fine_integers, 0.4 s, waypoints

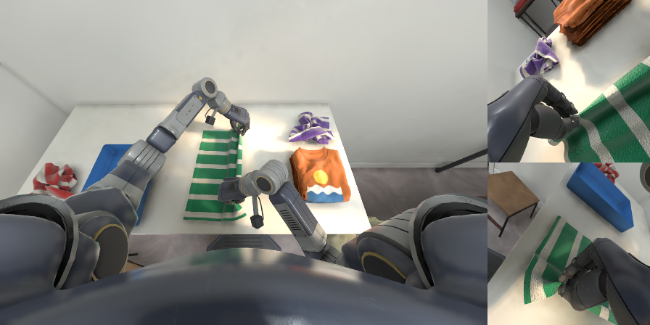R 246 40 69, 0 -4 -100, 8 100 -4, 0, tips 15 31 124, 21 48 125, 4 46 125, -13 47 122, -27 49 109. L 555 12 69, 1 -4 -100, 8 100 -4, 0, tips 16 -39 125, 21 -54 126, 5 -50 127, -13 -47 122, -28 -49 109. Base. Head 0 62. Camera 97 0 645, 47 0 -88, 0 -100 0
24630,4023,6883,1283,31365,-599,18,1453,3145,12355,2077,4759,12471,437,4567,12450,-1259,4713,12189,-2722,4939,10949,55486,1212,6875,1190,31281,-643,0,1605,-3930,12480,2113,-5359,12640,540,-5001,12655,-1272,-4665,12203,-2760,-4890,10949,0,0,0,-9,10808

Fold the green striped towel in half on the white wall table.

24563,2064,5421,1278,31337,-79,0,1944,6635,10756,1861,2744,11395,511,3671,11914,-1257,4781,12184,-2718,4935,10949,55375,-696,5435,1209,31379,-61,0,1998,-7815,10375,1932,-3024,11484,490,-3658,11884,-1270,-4710,12198,-2773,-4935,10947,-7,-14,0,-12,10806
